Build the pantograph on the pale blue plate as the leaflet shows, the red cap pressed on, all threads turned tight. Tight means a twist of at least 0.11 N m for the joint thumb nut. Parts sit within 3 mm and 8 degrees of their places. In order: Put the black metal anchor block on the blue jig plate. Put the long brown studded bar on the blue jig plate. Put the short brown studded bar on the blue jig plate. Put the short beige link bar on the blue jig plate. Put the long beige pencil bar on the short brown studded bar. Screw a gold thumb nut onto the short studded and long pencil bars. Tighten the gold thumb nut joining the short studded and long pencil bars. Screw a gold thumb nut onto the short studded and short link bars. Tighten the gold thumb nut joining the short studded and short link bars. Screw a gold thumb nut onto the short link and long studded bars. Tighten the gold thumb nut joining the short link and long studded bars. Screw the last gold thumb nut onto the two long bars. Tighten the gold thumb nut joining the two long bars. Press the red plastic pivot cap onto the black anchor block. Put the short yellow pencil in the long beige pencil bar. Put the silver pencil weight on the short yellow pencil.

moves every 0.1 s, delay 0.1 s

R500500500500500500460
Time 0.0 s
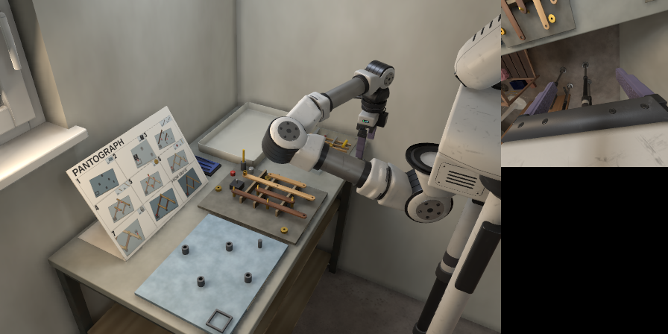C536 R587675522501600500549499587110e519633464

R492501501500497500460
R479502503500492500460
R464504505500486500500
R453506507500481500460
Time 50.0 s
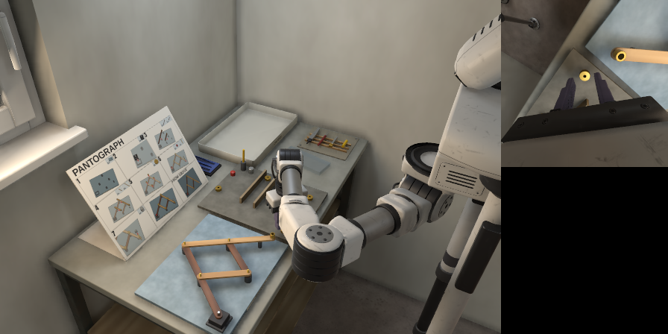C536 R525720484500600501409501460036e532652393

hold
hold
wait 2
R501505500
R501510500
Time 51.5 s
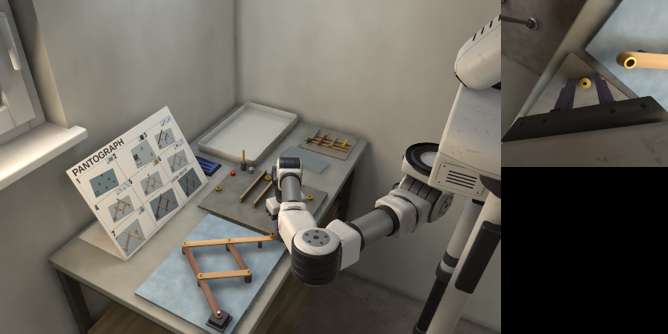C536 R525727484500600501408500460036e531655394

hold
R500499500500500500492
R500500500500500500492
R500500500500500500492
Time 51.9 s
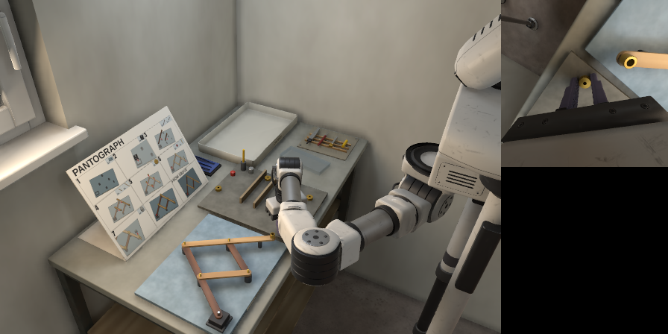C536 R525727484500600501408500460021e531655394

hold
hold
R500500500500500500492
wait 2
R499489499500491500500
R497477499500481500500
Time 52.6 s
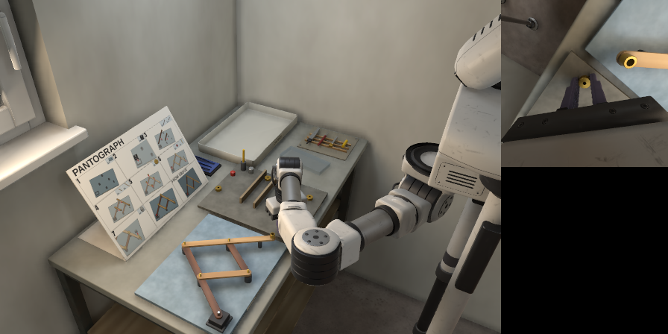C536 R525726484500600501409500459021e531654393

R492470497500466500500e504488497
R487471494500455500500
R481474491500449500500
R476478490499448500500
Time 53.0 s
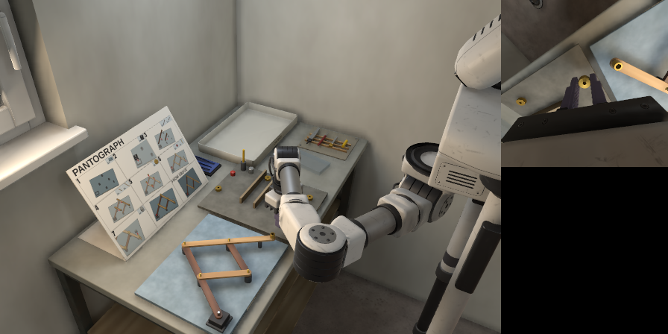C536 R521715482500600501442501419021e534648391

R473482489499448500500
R471486488500448500500
R469490487500448501500
R469493487500448501500
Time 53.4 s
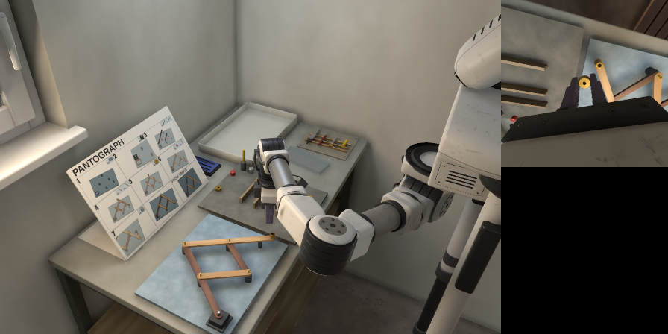C536 R510707477500600501513500401021e536642390

R468496487500448500500
R468498486500448500500e501495501
R468501486500448500500e499497503
R469505486499448501500e499497502
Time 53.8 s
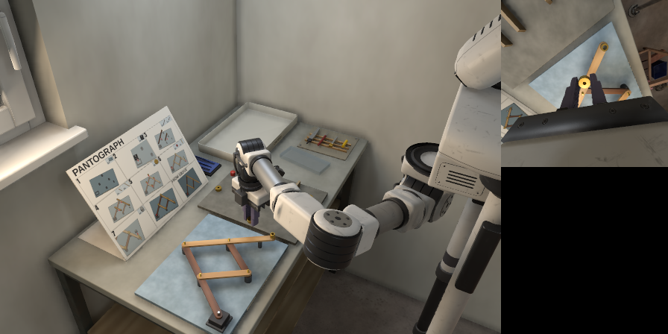C536 R498706472501600501571500430021e537640390

R471510488499449501500
R475514490500453501500
R484516493500468500500
R493516497500483500500
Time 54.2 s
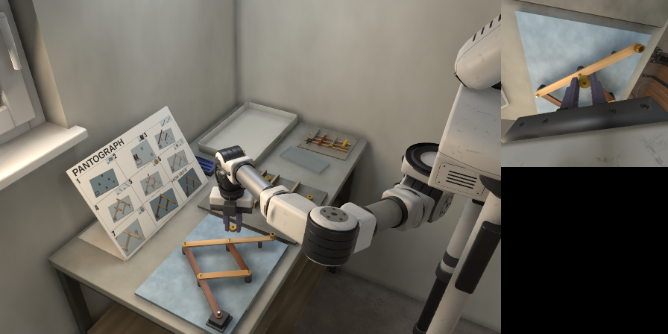C536 R485710466500600500600500501021e535640392

R498511499
R499505500
R500501500
hold
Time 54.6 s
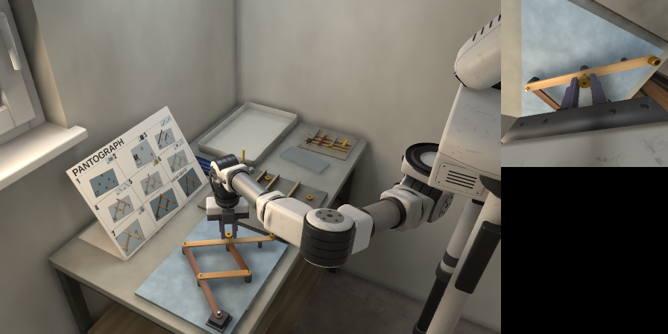C536 R484714466500600500600500510021e535641392

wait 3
R500501500
R500503500
R500503500
R500503500
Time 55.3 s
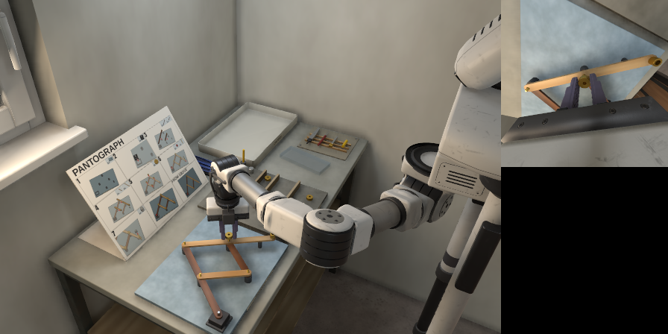C536 R484715466500600500600500509021e535641392

R500503500
R500503500
R500504500
R500505500
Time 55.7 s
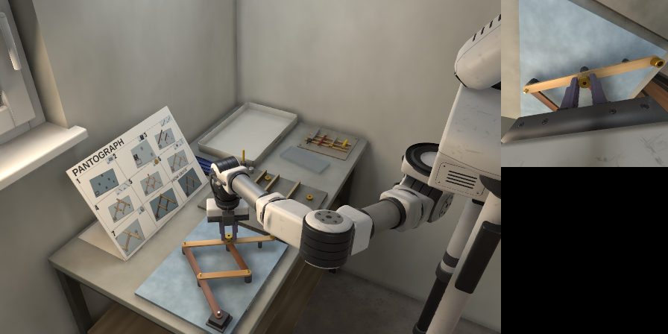C536 R484716466500600500600500509021e535642392

hold
R500501500
hold
hold
R500501500499519500500
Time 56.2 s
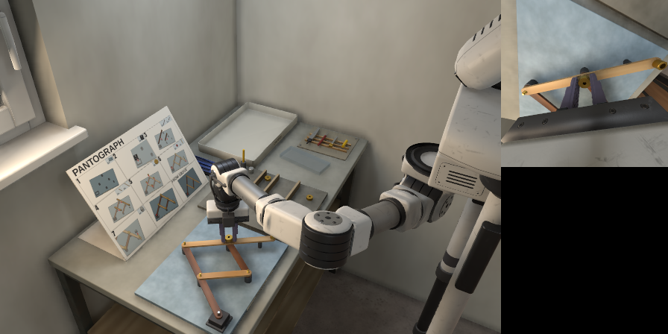C536 R484717466500600500600500509021e535642392

R500501500499540500500
R500501500500552500500
R500501500500556500500
R500501500500557500500
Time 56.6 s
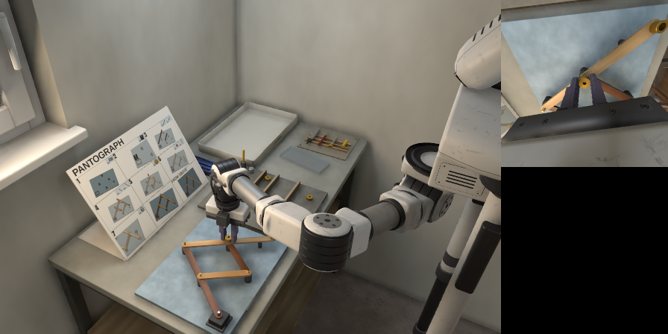C536 R484717466500600500589500455021e534644392

R500501500500557499500e500511497
R500501500500557499500
R499501500500557499500
R499501500500557499500
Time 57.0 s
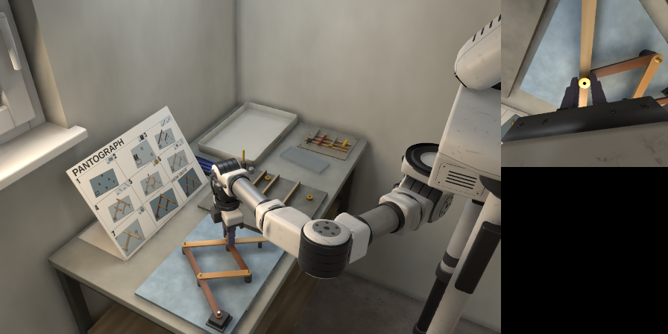C536 R484717466500600500518500402021e534648391

R500501500500557500500
R500501500500557500500
R500501500500557499500
R500501501500557499500
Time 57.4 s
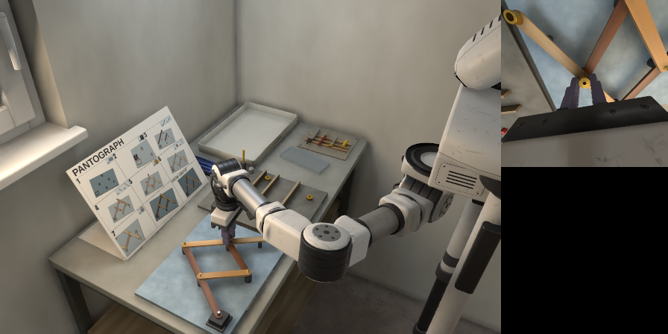C536 R484717466500600500441500419021e534649391

R500501501500557500500
R500501500500557500500
R500501500500557499500e499507500
R500500500499557499500
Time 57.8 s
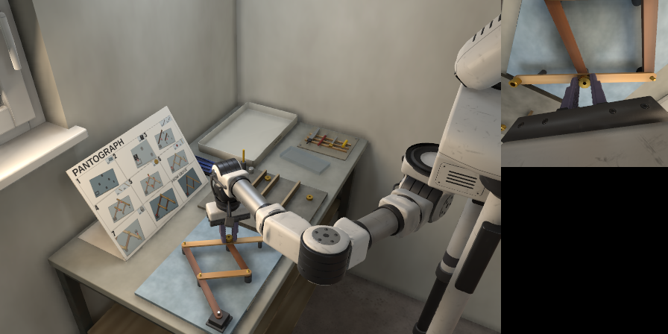C536 R484717466500600500401500488021e534651390

R500500500499557500500
R500500500500557500500
R500500500500557499500
R500500500500557499500
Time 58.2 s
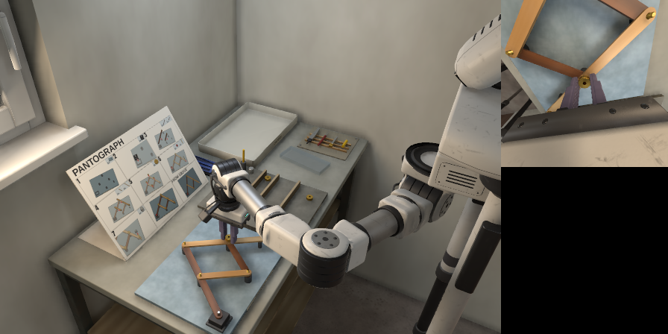C536 R484717466499600500424500565021e534653390

R500500500499557499500
R500500500499557500500e499505501
R500500500500557500500
R500500500500557499500
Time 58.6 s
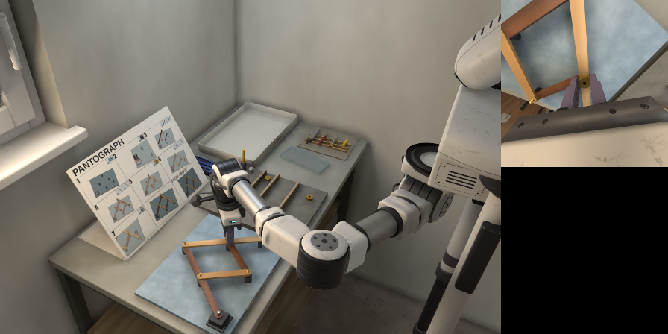C536 R484718466499600500495500600021e534655390

R500500500500556499510
R500500500499552500507
R500500500500542500500
R500500500500508500500
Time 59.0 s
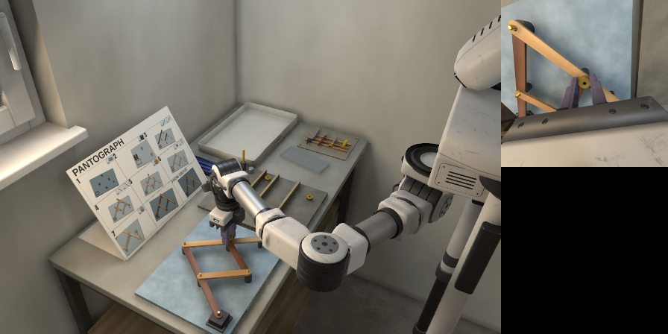C536 R484718466499600500558500582021e534655390

R500500500500471500500
R500500500500450500500
R500500500500444500500e499501501
R500500500500442500500
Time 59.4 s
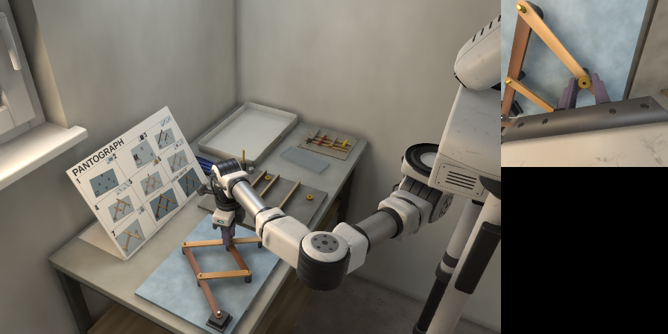C536 R484717466500600500511500599028e534655390

R500501500500442501500
R500501500500442501500
R500500500500442500500
R500500500500442500500
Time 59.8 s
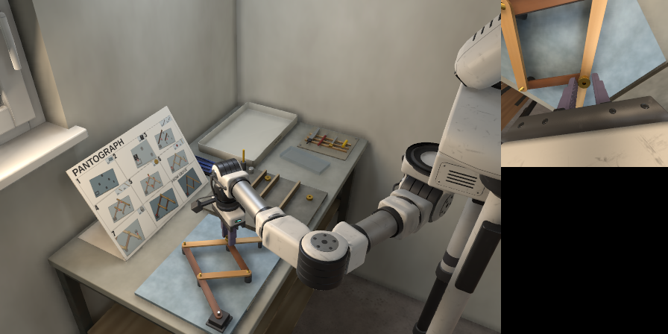C536 R484718466500600500434500575028e534654390

R500500500500442501500
R500500500500442501500
R500500500501442501500
R500500500501442501500
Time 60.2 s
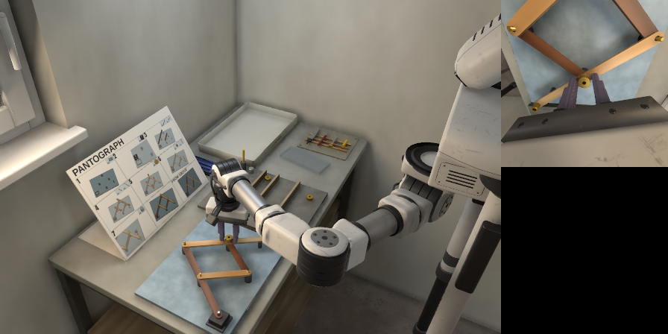C536 R484718466499600500400499501028e534652390

R500500500500442500500
R500500500500442500500
R500500500500442500500e501498499
R500500499500442501500
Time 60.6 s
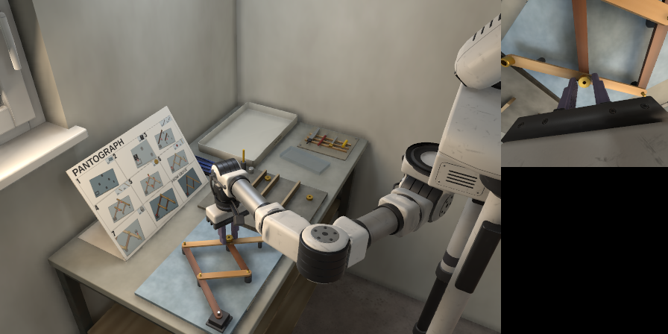C536 R484718466500600500432500427028e534650391

R500500500500442501500
R500500500500442501500
R500500500500442501500
R500499500500442500500
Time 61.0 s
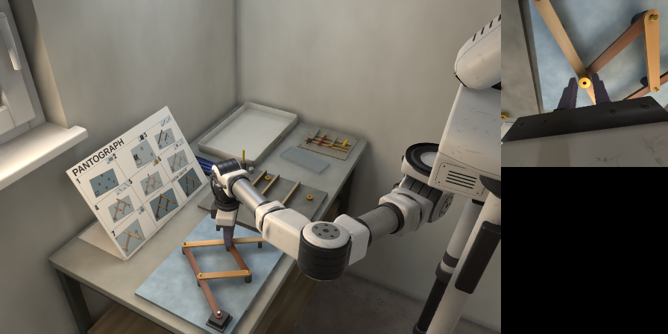C536 R484718466499600499509500400028e534648391

R500500500501442500500
R500500500500442501500e501498499
R500500500500443501492
R500500500500447500500
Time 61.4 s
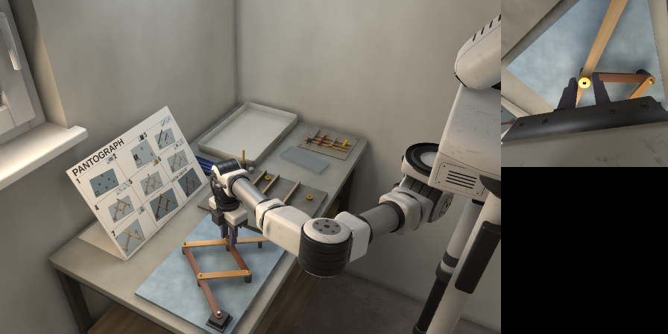C536 R484718466499600500573500432028e534646391

R500500500500458500500
R500500500500492500500
R500500500500528500492
R500500500500550500492
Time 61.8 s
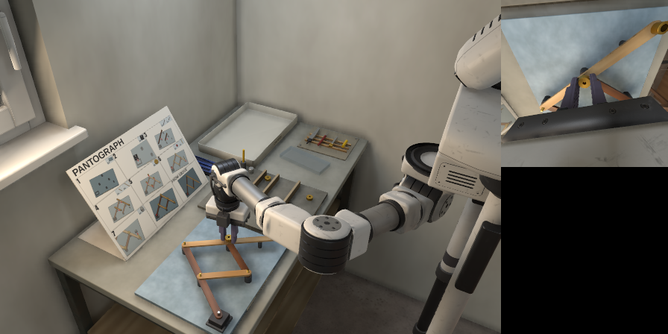C536 R484718466500600500588500453021e534645391

R500500500500557499500
R500500500500558499500
R500500500500558500504
R500500500500558500500
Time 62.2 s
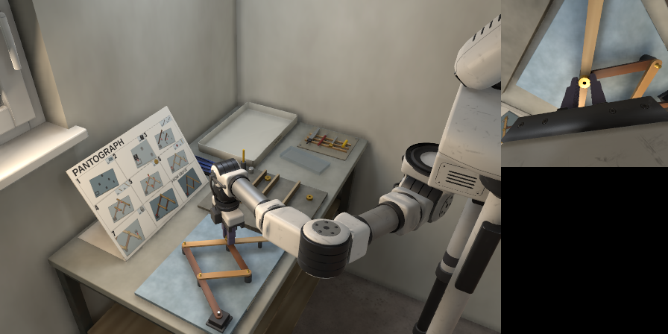C536 R484718466500600500536500407020e534647391

R500500500500558500500
R500500500500558499500
R500500500500558499500e499507500
R500500500500558500500
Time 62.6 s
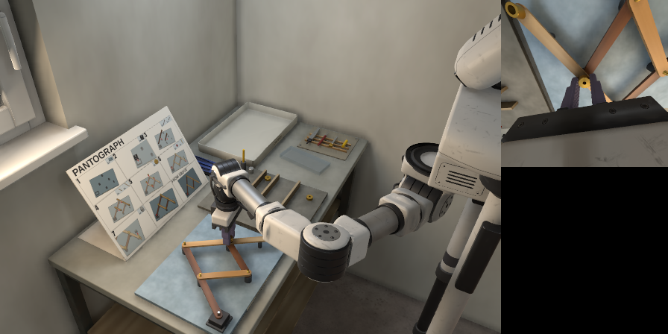C536 R484718466500600500455500411020e534649391

R500500500500558500500
R500500500500558500500
R500500500500558500500
R500500500499558500500
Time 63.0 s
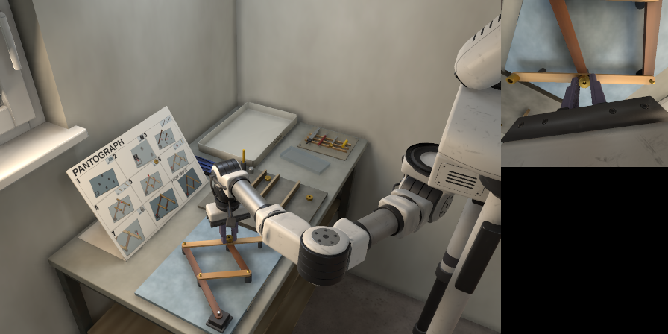C536 R484718466499600500403500474020e534651390

R500500500499558499500e499507500
R500500500500558499500
R499500500500558499500
R500500500500558500500
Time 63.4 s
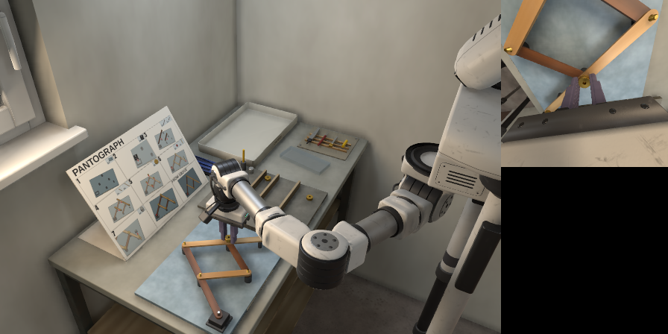C536 R484718466500600500422500562020e534654390

R500500500499558500500
R500500500499558500500
R500500500500558499500
R500500500500558499500
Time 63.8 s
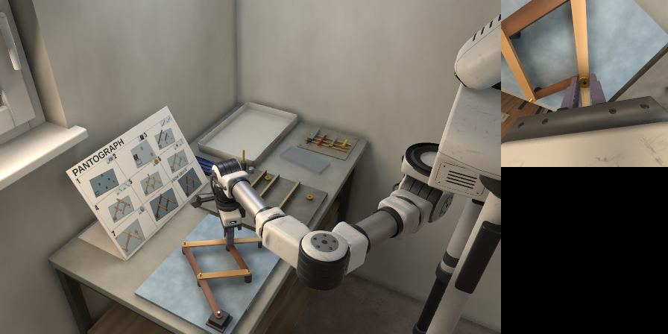C536 R484718466500600500494500600020e534654390

R500500500500557500510
R500500500499553500508
R500500500499546500500
R500500500500528500500e499505501
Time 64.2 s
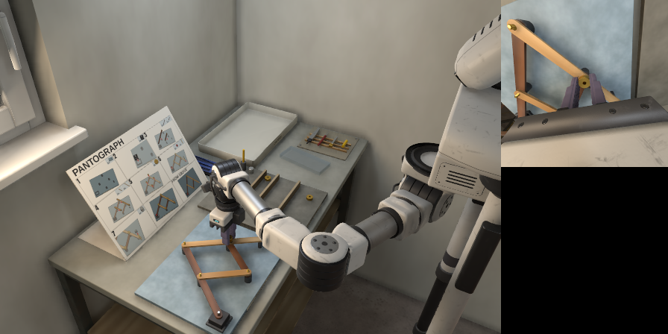C536 R484718466499600500564501577022e534655390

R500500500500511500500
hold
hold
hold
hold
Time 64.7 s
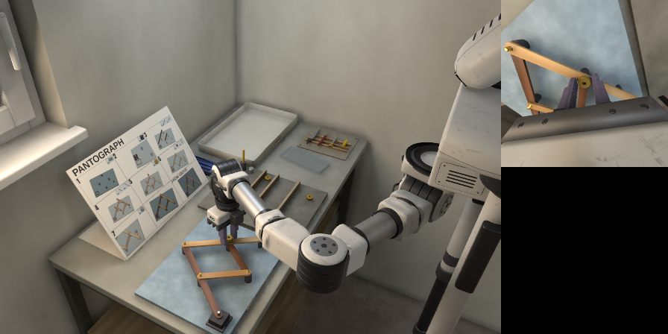C536 R484718466499600500571501570028e534656390

R500500500500480500500
R500500500500459500500
R500500500500447500500
R500500500500444501500
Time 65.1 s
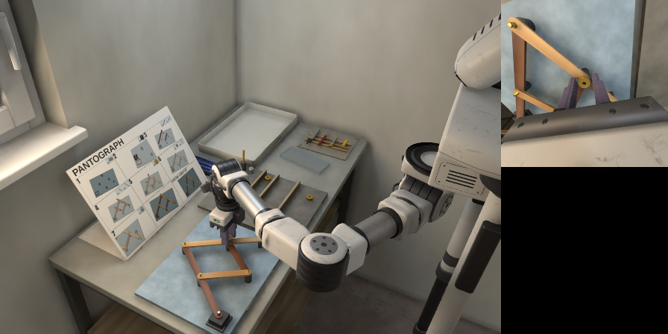C536 R484718466500600499531501595028e534655390

R500500500500442501500
R500500500501442501500
R500500500501442500500
R500500500501442500500
